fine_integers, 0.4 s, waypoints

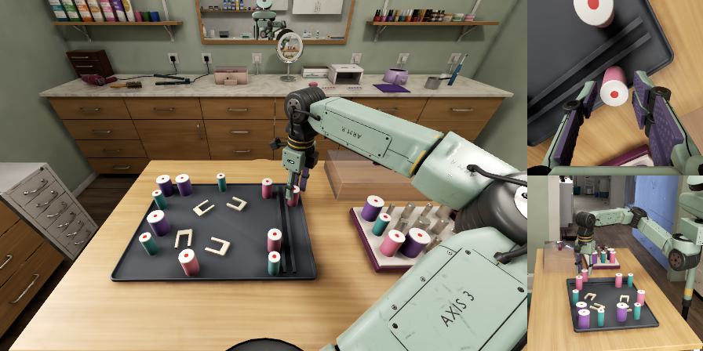R 687 -83 66, 0 0 -100, 82 -57 0, 44. Base. Camera 242 1 473, 78 1 -63, 1 -100 0
68732,-8328,6562,-27788,-14623,48,4361,0,0,0

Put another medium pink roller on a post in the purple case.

68732,-8328,6362,-27797,-14621,23,2351,-13,8,-1
